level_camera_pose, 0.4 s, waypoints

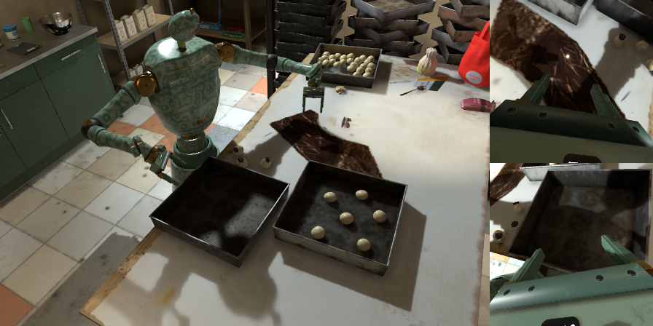R -342 1020 1129, 72 69 -6, -9 0 -100, 110. L 288 1070 1631, -13 68 -72, -98 0 17, 79. Base. Camera 1211, -4 66 75, 100 6 0
R415755532572569494491500400110 L572768658487568428402500517079 B500500500

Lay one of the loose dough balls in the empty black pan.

B554419563
